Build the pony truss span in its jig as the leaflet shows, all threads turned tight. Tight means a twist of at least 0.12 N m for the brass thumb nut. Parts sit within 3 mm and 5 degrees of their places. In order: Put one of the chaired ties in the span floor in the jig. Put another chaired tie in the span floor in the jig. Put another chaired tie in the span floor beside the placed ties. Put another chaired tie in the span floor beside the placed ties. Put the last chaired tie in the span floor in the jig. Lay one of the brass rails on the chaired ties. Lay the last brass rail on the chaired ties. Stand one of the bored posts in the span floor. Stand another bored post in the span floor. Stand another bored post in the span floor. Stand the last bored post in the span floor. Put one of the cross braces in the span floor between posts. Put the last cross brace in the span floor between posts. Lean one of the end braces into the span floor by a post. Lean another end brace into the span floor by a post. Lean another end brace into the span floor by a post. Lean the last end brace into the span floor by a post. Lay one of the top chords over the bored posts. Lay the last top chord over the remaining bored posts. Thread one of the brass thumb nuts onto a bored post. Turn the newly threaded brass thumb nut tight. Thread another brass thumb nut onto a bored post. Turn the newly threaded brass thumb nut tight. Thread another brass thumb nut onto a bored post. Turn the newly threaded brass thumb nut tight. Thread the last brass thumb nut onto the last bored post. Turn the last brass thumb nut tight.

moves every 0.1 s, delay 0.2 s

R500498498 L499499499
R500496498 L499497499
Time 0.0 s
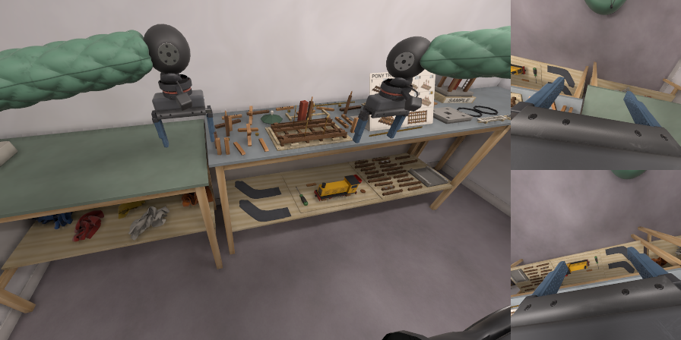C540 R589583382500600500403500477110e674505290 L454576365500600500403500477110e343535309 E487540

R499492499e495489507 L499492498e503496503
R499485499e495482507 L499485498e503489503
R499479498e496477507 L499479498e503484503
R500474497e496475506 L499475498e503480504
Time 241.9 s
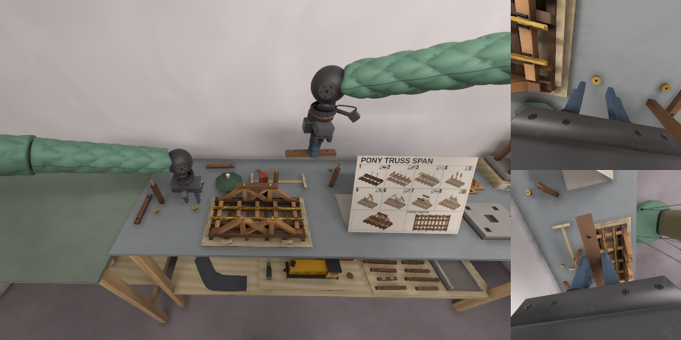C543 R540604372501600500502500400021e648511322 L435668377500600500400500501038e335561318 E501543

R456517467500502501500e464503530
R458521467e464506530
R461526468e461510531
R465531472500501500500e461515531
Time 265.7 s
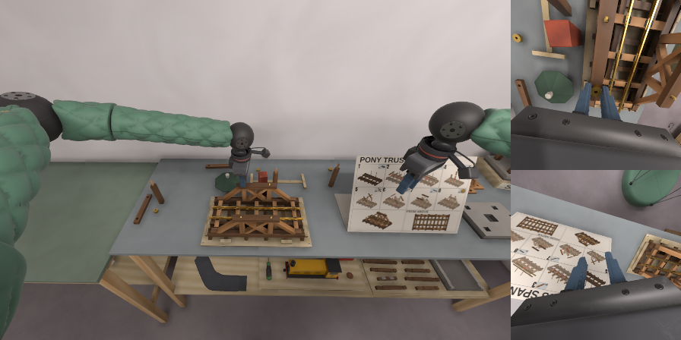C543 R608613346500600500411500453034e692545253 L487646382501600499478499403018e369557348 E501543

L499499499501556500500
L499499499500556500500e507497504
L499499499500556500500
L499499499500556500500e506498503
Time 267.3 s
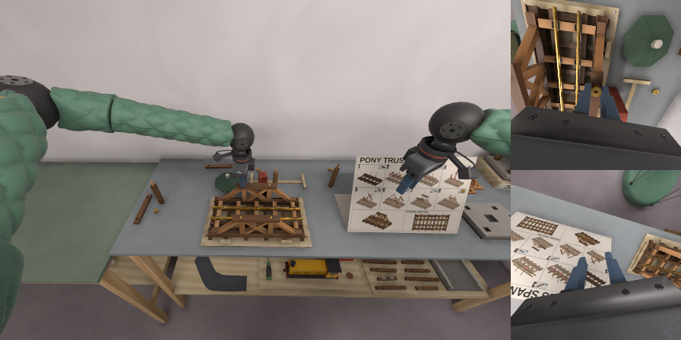C543 R608614346500600500411500453034e692545253 L487647382500600500533500594018e372549349 E501543

L499499499500556499500
L499499499500557499500e504500502
L499499499501556499500
L499499499501556499500e506498503
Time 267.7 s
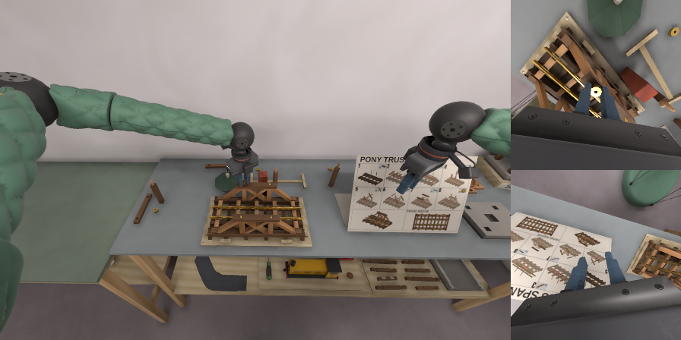C543 R608613346500600500411500453034e692545253 L487646382500600499592500540018e372547349 E501543

L499499499500556500500
L499499499500557500500e505499503
L499499499500557500500
L499499499500556499500e506500503
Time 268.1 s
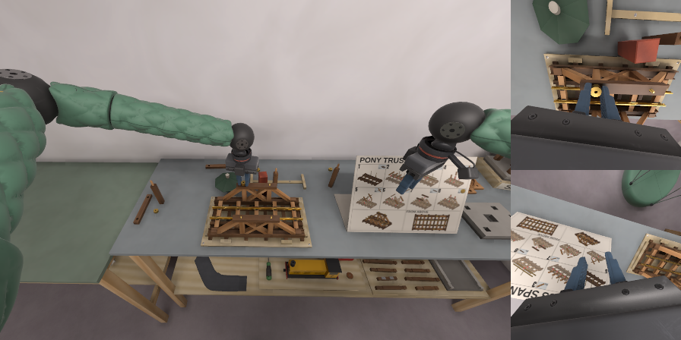C543 R608613346500600500411500453034e692545253 L487647382500600500592500460018e373546350 E501543

L499499499500552499510
L499499499500533499508
hold
L498498499500502500500
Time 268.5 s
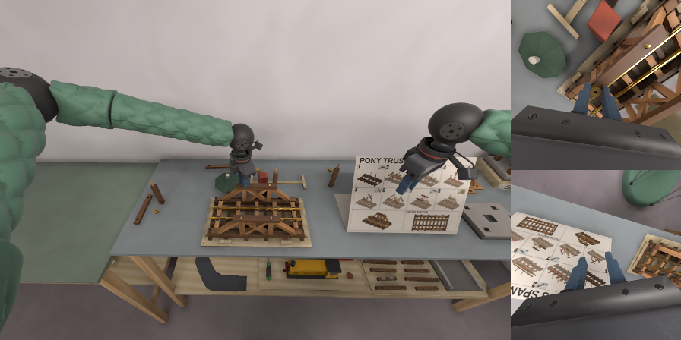C543 R608614346500600500411500453034e692545253 L487647382500600500545500411028e373546350 E501543

hold
hold
hold
L499499499500477500500e506503503
L499499499500454500500
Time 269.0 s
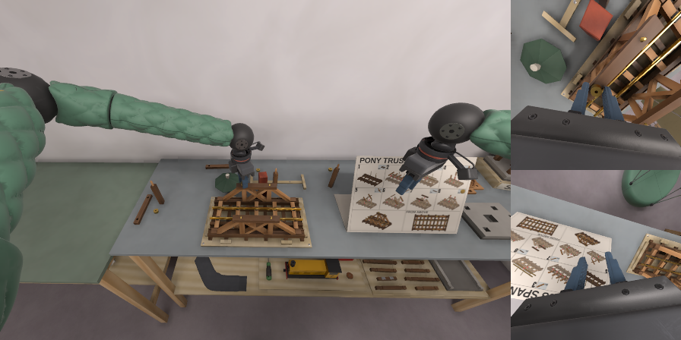C543 R608614346500600500411500453034e692545253 L487647382500600500544500410026e373546350 E501543

L499499499500444500500e503506502
L499498499500443500500
L499499499500443500500e505504503
L499499498500444500500
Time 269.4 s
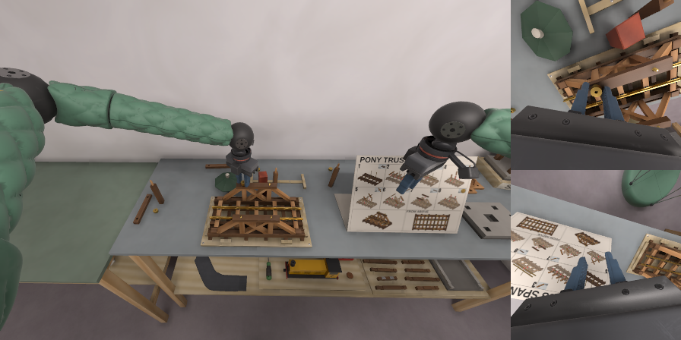C543 R608613346500600500411500453034e692545252 L487646382500600500593499462026e372547349 E501543

L499498499500444500500
L499499499500445500500e503506502
L499499499500444500500
L500499499500444500500e505504503
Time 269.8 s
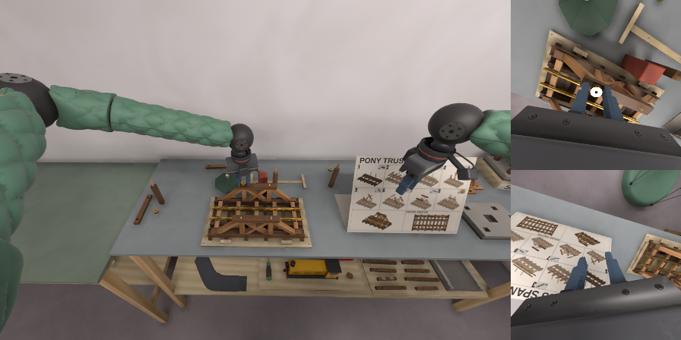C543 R608614346500600500411500453034e692545253 L487647382501600500591499541026e372548349 E501543

L499499499500443500500
L499498499500444501500
L498499498500443500500e504508502
L499499499500443500500
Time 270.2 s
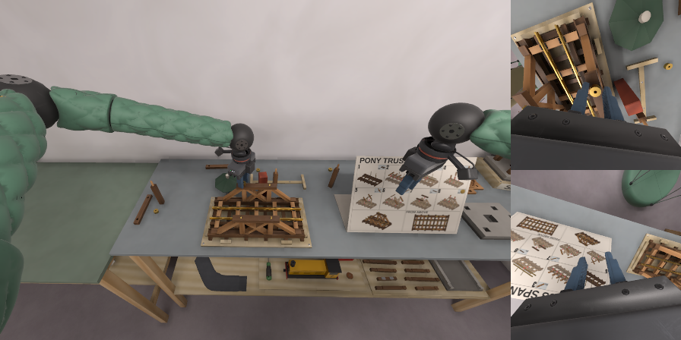C543 R608614346500600500411500453034e692545253 L487647382500600500532500595026e371550349 E501543

L499499499500443500500e503506502
L499498499500444500500
L499499499500444500500e505505503
L499499499500444500500
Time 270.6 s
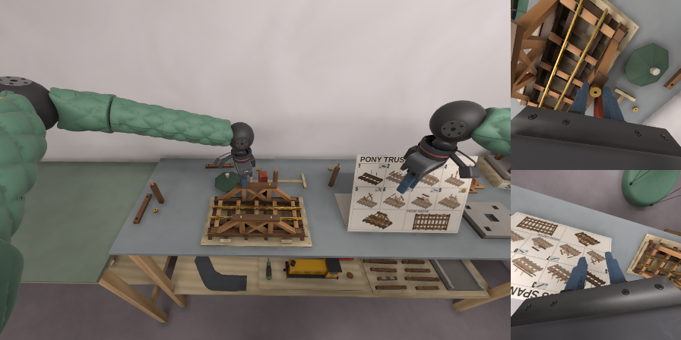C543 R608613346500600500411500453034e692545252 L487646382500600500452500588026e371551349 E501543

L499498499500444500500e503504502
L499500498500444500500
L499498499500443500500e503507501
L499499498500444499500
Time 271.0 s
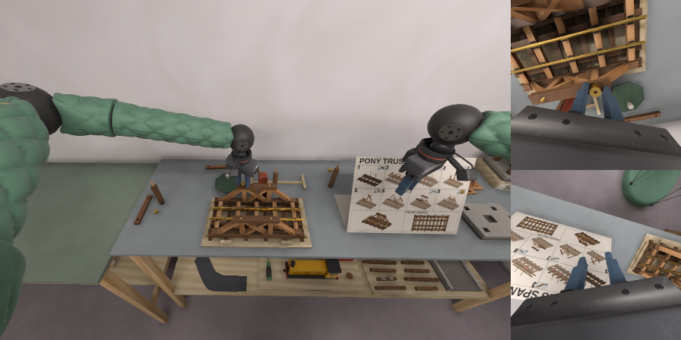C543 R608614346500600500411500453034e692545253 L487647382500600500403500525026e371553349 E501543

L499499499500443499500e502508501
L499498499500443500500
L499498499500444500500e503505502
L499499499500444500500
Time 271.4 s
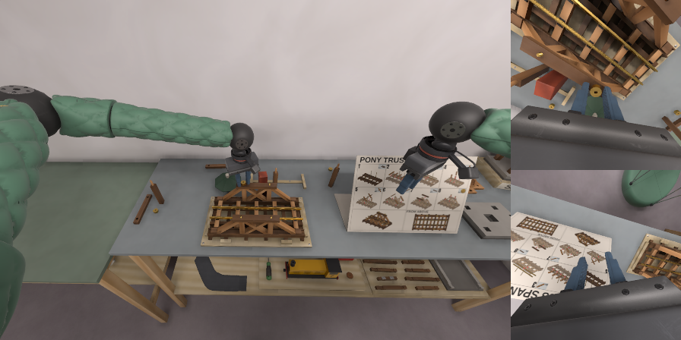C543 R608613346500600500411500453034e692545252 L487647382500600500416500446026e370555348 E501543

L499499499500444500500e504507502
L499499499500447500500
L499499499500467500500
L498499498500487500500
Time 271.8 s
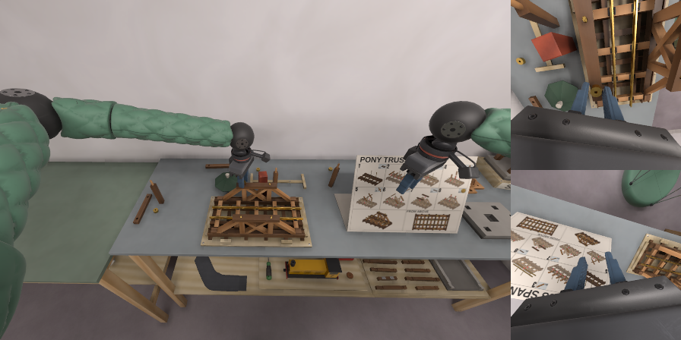C543 R608613346500600500411500453034e692545252 L487646382500600500480500402026e370557348 E501543

hold
L499498499500500500474
hold
L499500499
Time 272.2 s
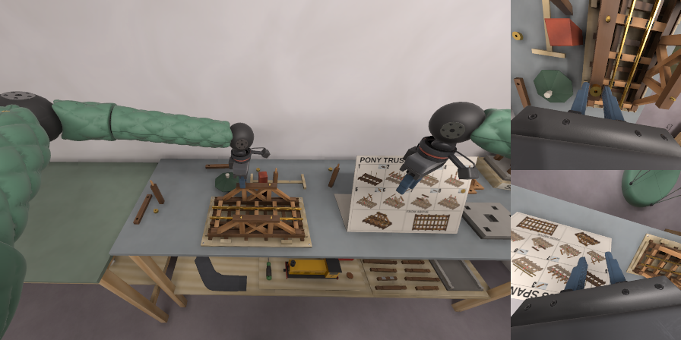C543 R608613346500600500411500453034e692545253 L487646382500600499491500400025e369557348 E501543

hold
L499500499500504500500
L499500499500523500500e505500503
L499500499501544500500
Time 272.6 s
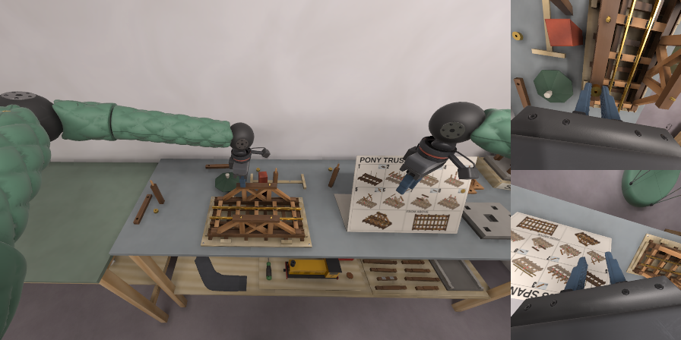C543 R608613346500600500411500453034e692545253 L487646382500600499490499401018e369557348 E501543

L499500499500554499500e505497503
L499499499500555499500
L499499499500555500500e506495504
L499499499501556500500
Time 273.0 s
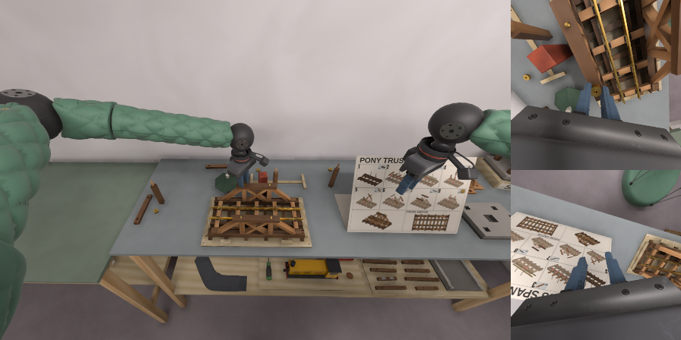C543 R608613346500600500411500453034e692545253 L487647382500600499428500431018e370556349 E501543

L499499499501557500500e505496503
L499499499500557500500
L499499499500557500500e505498503
L499499499500557500500
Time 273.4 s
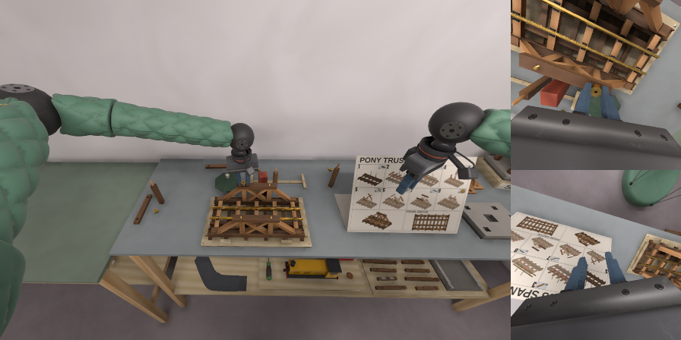C543 R608613346500600500411500453034e692545253 L487647382500600500400500506018e371553349 E501543

L499499499500556500500e505498503
L499499499500556500500
L499499499500557500500e505498503
L499499499500557499500e506498503
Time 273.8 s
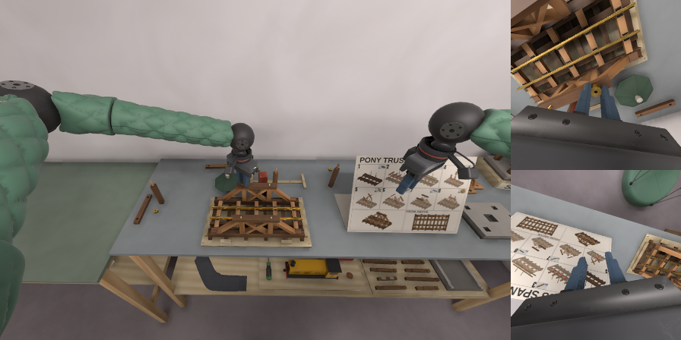C543 R608613346500600500411500453034e692545253 L487647382500600500436500577018e371552349 E501543

L498499499500556499500
L498499499500557500500e506497503
L498499499500557500500
L499499499501557500500e505498503
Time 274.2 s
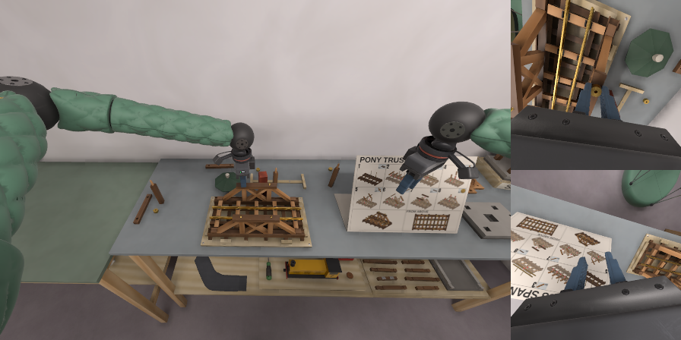C543 R608613346500600500411500453034e692545253 L487646382500600500513500599018e372549349 E501543

L499499499501557500500
L499499499500557500500e505500503
L499499499500557500500e505498503
L499499499500557499500
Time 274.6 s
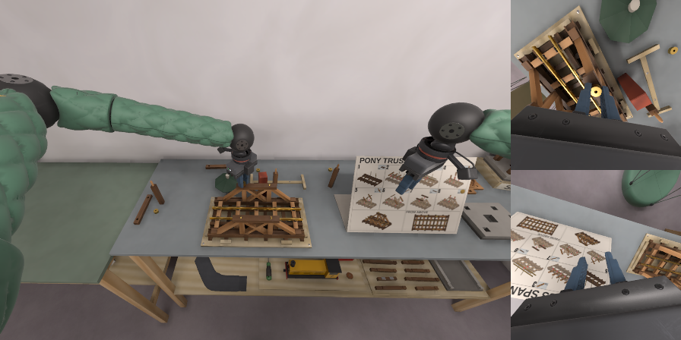C543 R608613346500600500411500453034e692545253 L487647382500600500581500559018e372549350 E501543

L499499499500556499500e506498503
L499499499500555499500
L499499499501556500500
L499499499501556499500e504501502
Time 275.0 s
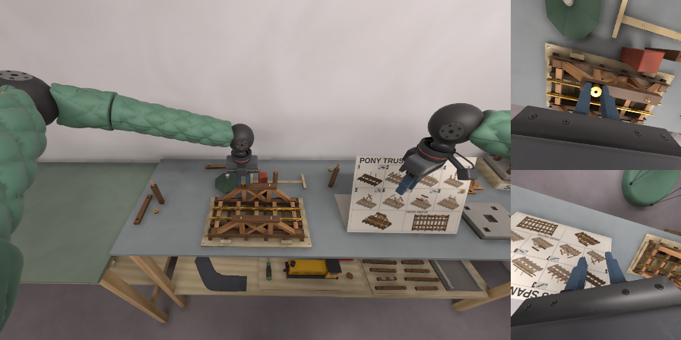C543 R608614346500600500411500453034e692545253 L487647382500600500598500480018e373547350 E501543

L499499499500556499500
L499499499500553500510e506500503
L499499499500535500508
hold
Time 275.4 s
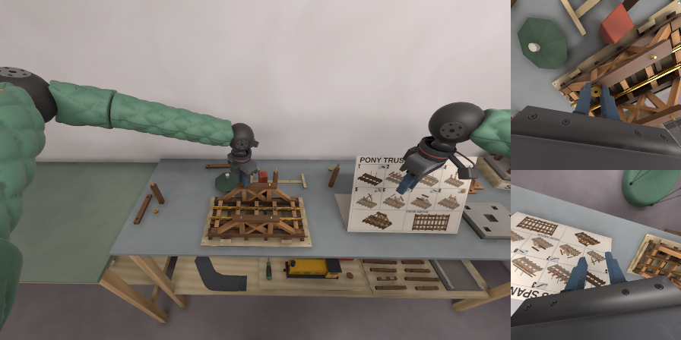C543 R608613346500600500411500453034e692545253 L487647382500600500555500416018e373545350 E501543

hold
hold
hold
L499498499500478500500
L499499499500455500500e502505502
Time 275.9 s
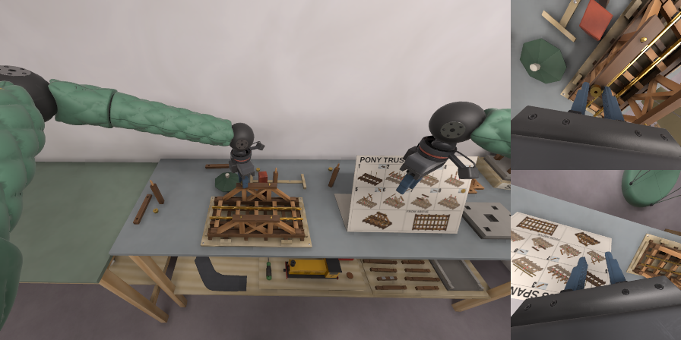C543 R608613346500600500411500453034e692545252 L487647382500600500544500410026e373545350 E501543

L499499499500445500500
L499499499500444500500e503504502
L499500498500445500500
L499498499500446500500e503505502
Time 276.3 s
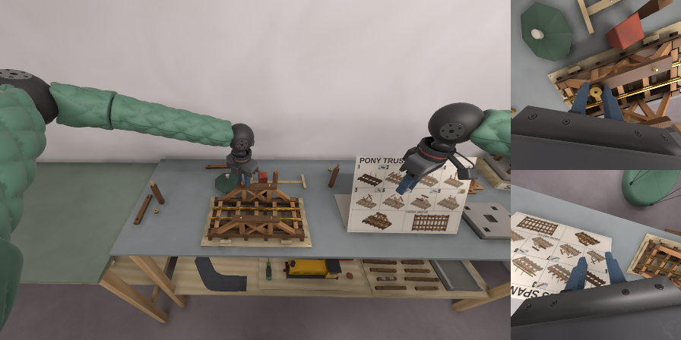C543 R608613346500600500411500453034e692545253 L487647382500600500592500462026e373547350 E501543

L499498499500444500500
L499499499500445500500e505504503
L499500498500446500500
L499498499500445500500
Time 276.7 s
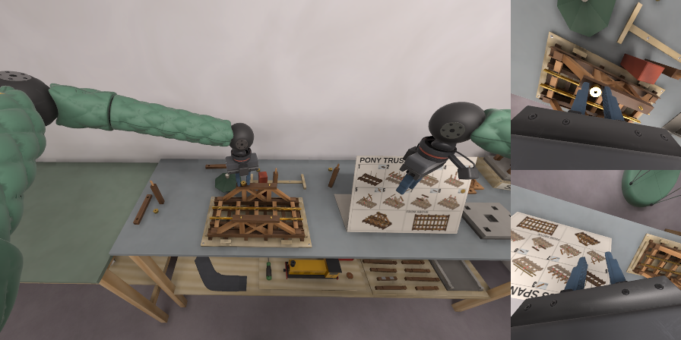C543 R608613346500600500411500453034e692545253 L487647382500600500592500539026e372548349 E501543

L499499499500445500500e503506502
L499499499500444500500
L499499499500446500500e506506503
L499499499500445500500
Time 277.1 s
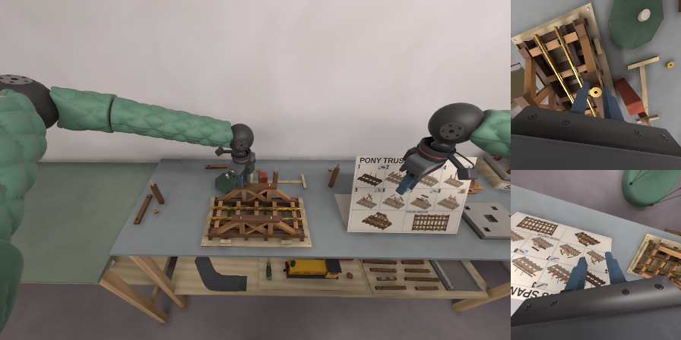C543 R608613346500600500411500453034e692545253 L487647382500600500536500593026e372549349 E501543

L499498499500444500500e503506502
L499498498500445500500
L499498499500445500500e503506502
L499499499499444500500
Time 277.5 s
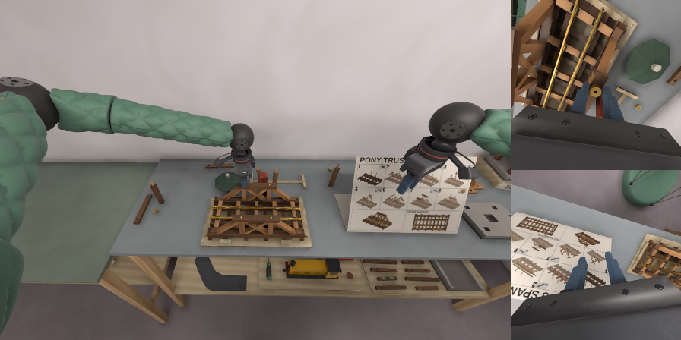C543 R608613346500600500411500453034e692545252 L487647382500600500458500591026e371551349 E501543

L499499499500445500500e503506502
L499499499500445500500
L499499499500446500500e503504502
L499499499500444500500
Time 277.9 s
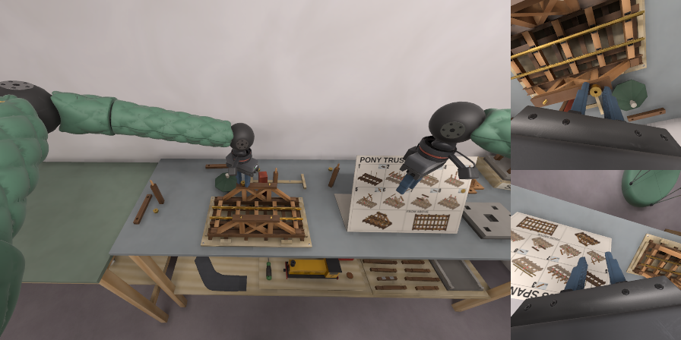C543 R608613346500600500411500453034e692545252 L487647382500600500406500533026e371553349 E501543

L499498498500444500500
L499499498500445500500e501509501
L498499499500445500500e504505502
L499499499500448500500
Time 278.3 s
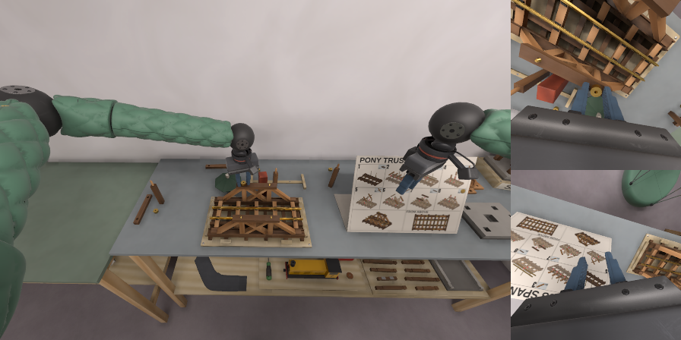C543 R608613346500600500411500453034e692545253 L487647382500600500411500455026e370555349 E501543

L499499499500466500500
L499499499
hold
L499499499500500500474
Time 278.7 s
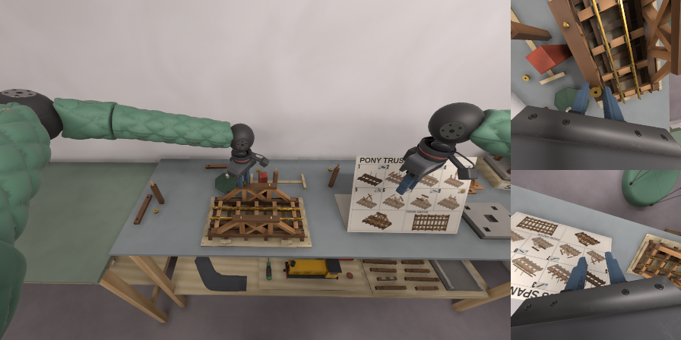C543 R608613346500600500411500453034e692545253 L487647382500600499443499418026e370556348 E501543

hold
hold
hold
L499499499501504499500
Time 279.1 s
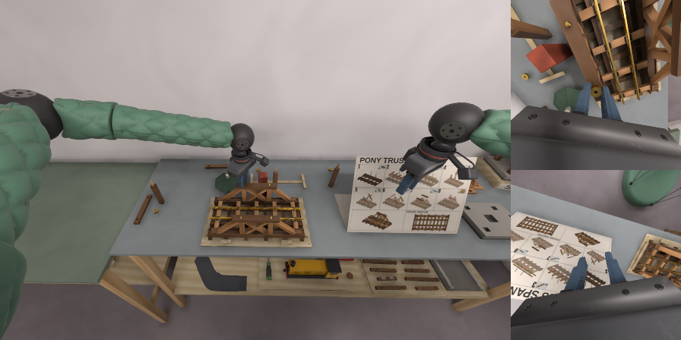C543 R608613346500600500411500453034e692545253 L487647382500600499443499418019e370556348 E501543

L499499499501522499500e503499502
L499499499500541500500
L499499499500551500500e506497504
L499499499500552500500
